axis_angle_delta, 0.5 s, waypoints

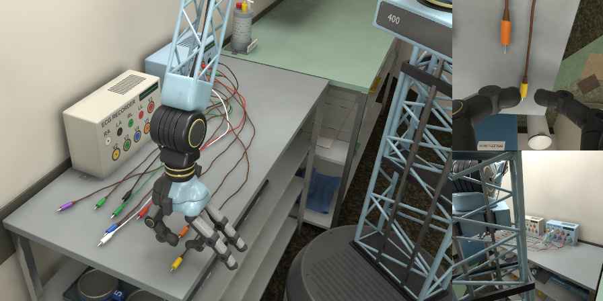R 765 31 43, 5 12 -99, -64 76 6, 16, tips 0 -21 158, 30 124 157, 0 18 160, -30 124 157. Base. Camera 1052 678 790, -42 -70 -57, -87 49 4

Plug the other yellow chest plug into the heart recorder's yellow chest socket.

position: 0.6 0.4 -4.4; rotation: -0.09 -0.22 0.97 1.0; gripper: 1.6; thumb: 0.0 0.0 0.0; index: 0.0 0.1 0.0; middle: 0.0 0.0 -0.1; ring: 0.0 0.0 0.0
base: 0.0 0.0 0.0
